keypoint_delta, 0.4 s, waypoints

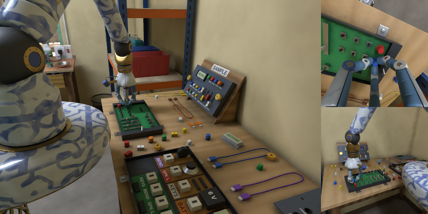R -146 391 848, 0 100 1, -16 -1 99, 9, tips 0 -12 146, 12 7 146, -11 6 146. Base. Camera 426, 1 43 90, 100 -1 0

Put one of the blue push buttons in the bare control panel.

R500502500498500509501500491t500510495i487493493m511494493 B500500500
